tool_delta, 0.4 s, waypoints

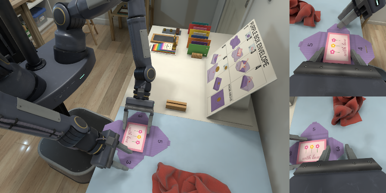R -59 620 250, 64 76 -6, -19 9 -98, 48. L -28 630 382, -15 65 -75, -98 0 19, 87. Base. Camera 650, 1 75 66, 100 -1 0

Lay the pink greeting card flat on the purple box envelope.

R500500500 L498500502500500500497 B500500500
